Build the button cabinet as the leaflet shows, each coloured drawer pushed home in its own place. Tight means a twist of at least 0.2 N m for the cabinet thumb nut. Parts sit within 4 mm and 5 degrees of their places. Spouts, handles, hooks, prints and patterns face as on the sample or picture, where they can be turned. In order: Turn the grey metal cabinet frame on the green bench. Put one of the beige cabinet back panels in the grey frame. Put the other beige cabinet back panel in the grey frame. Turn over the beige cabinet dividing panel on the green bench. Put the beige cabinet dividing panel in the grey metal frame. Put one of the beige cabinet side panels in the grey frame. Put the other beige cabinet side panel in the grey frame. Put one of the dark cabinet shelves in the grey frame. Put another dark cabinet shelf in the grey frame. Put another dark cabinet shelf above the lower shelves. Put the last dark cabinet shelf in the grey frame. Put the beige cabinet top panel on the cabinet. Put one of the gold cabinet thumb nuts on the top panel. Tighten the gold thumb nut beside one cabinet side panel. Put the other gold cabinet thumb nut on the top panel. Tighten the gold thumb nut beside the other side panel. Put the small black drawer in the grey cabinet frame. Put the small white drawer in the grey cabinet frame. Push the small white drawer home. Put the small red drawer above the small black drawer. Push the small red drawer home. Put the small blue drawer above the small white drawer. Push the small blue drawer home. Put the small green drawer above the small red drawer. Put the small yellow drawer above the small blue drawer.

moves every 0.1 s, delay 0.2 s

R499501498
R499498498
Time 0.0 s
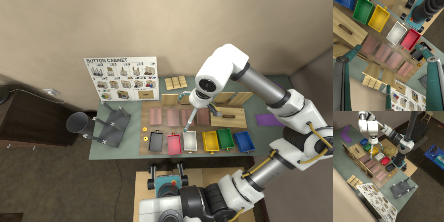C570 R534644299500600500400500491175t500404700i583548700m417548700e610595258

R499493497e498504509
R499486497501500500500e497500509
R499479496e496495508
R499473496e495490506
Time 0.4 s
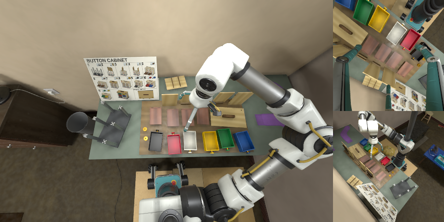C570 R534644300500600500400500491175t500404700i583548700m417548700e610596258

R498468497501500500500e493486506
R499466497e492482504
R498468498e492480503
R499469498e492479502
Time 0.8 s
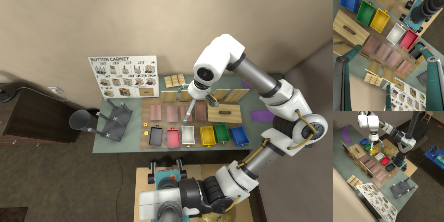C570 R533643310500600501400500491175t500404700i583548700m417548700e608601270

R499472499e493480501
R499474499e493481502
R499474499e493480502
R498473499e493479502
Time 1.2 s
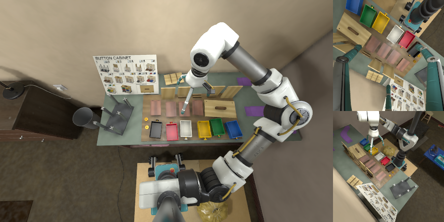C570 R531644323500600501400500491175t500404700i583548700m417548700e606604282

R498472499e493478501
R498473499e493479502
R499472499e493479502
R499473499e493479503
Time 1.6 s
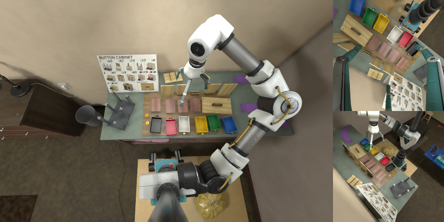C570 R530645333500600501400500491175t500404700i583548700m417548700e603605290

R499472499e492478503
R498473499500500500500e492479503
R498475499e492481504
R498476500e493483505
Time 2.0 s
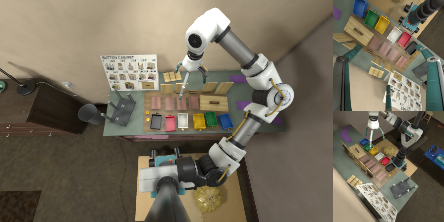C570 R529646343500600501400500491175t500404700i583548700m417548700e601608300

R499476500e493483506
R499475500500500500500e493482506
R499478499499500500500e494483506
R498483499e494487507
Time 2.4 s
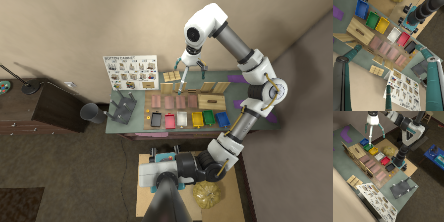C570 R529647350500600501400500491175t500404700i583548700m417548700e600610306

R498490499e495495508
Re495503509
hold
R499499499
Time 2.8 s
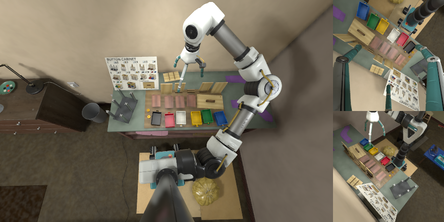C570 R528649355500600500400500491175t500404700i583548700m417548700e599612311

hold
hold
hold
hold
B499501503
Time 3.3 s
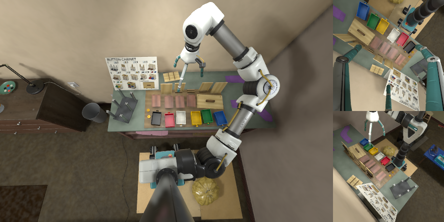C570 R528649355500600500400500491175t500404700i583548700m417548700e599613312

B498502513
B496504526
R496500498 B493506540
B490508552
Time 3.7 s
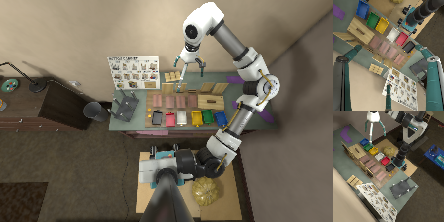C570 R528649355500600500400500491175t500404700i583548700m417548700e599613311

B488510561
B487511567
B487511572
B487511574
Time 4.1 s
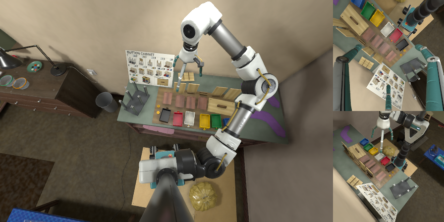C569 R526649357500600500400500491175t500404700i583548700m417548700e593613315

B488511572
B489510568
B490509561
B491508552
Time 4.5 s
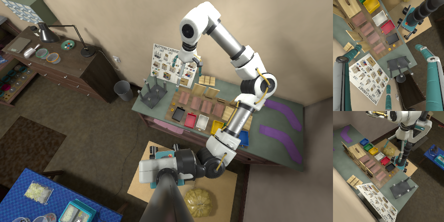C569 R525649357500600500400500491175t500404700i583548700m417548700e596613313

B493506540
B495504527
B498502513
B502501510
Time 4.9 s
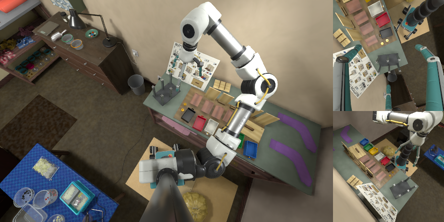C569 R526649357500600500400500491175t500404700i583548700m417548700e596613314

B508503521
B514505539
B519508552
B521509557
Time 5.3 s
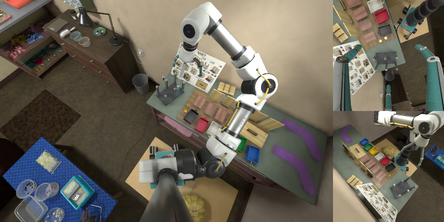C569 R525649358499600500400499491175t500404700i583548700m417548700e594613314

B519509554
B515506543
B509503526
hold
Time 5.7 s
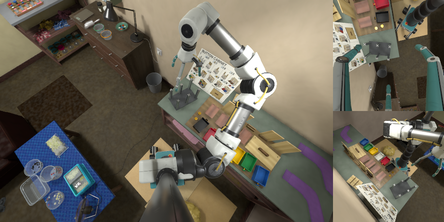C570 R524650357500600500400500491175t500404700i583548700m417548700e594613312

hold
hold
hold
hold
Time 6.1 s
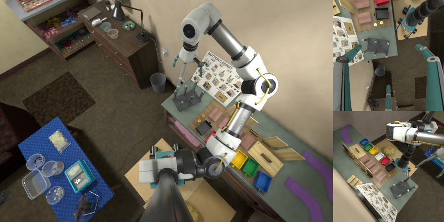C569 R526649357500600500400500491175t500404700i583548700m417548700e595613315

hold
hold
hold
hold
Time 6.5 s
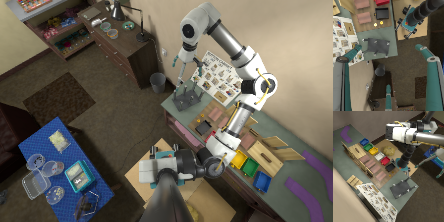C569 R525649357500600500400500491175t500404700i583548700m417548700e593613315

hold
R500507501e507503497
R501515505500499500500e509501495
R504530513500497500500e512502493
R507544521500495500500e513510497
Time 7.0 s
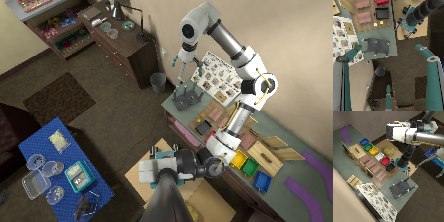C569 R525650357500600500400500491175t500404700i583548700m417548700e593613315

R509558528500494500500
R511566532500493500500
R511571534500493500500
R511572534501493500500
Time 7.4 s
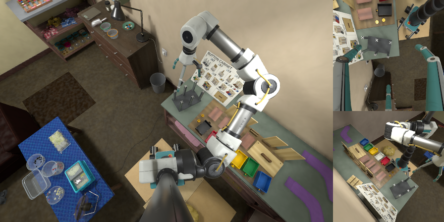C569 R527661363500600500401500486175t500404700i583548700m417548700e596614314

R511573534501493500500
R511573534501493500500
R510572532501494500500e501535511
R509569528501494500500e499535511
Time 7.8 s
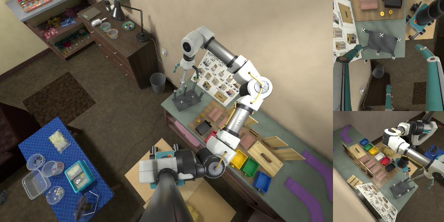C569 R531684375500600499402500479175t500404700i583548700m417548700e598625318

R506559519e501533508
R503546510
R501531504
R500519500
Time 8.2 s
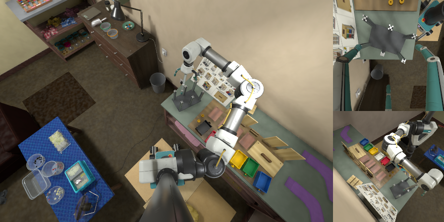C569 R534706384500600499404500472175t500404700i583548700m417548700e597635321

R499510499
hold
hold
hold
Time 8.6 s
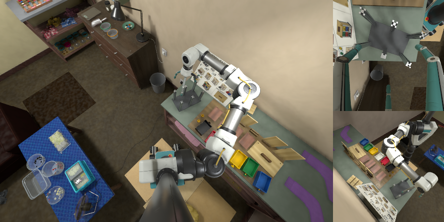C569 R535714386500600500404500472175t500404700i583548700m417548700e597639322

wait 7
R497500497
hold
hold
hold
